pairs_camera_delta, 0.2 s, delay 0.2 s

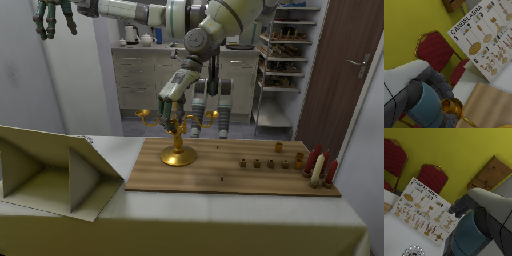R -470 -346 835, -1 89 46, -16 45 -88, 119, tips 21 -14 152, 30 130 154, 6 130 155. L -59 -20 757, 0 87 50, 54 -42 73, 30, tips 21 -33 153, 33 -83 154, 9 -83 154. Base. Camera 565, 1 -89 -46

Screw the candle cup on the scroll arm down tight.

R: position x=+0 y=-1 z=-1 rotation rx=+0.0 ry=+0.0 rz=+0.0 index index_x=+0 index_y=+0 index_z=+0 middle middle_x=+0 middle_y=+0 middle_z=+0 | L: position x=-1 y=+0 z=-2 rotation rx=-0.1 ry=-37.5 rz=-20.9 grip=-1 thumb thumb_x=+0 thumb_y=+0 thumb_z=+0 index index_x=+0 index_y=+0 index_z=+0 middle middle_x=+0 middle_y=+0 middle_z=-1 | base forward=+0 left=+0 turn_left=+0.0
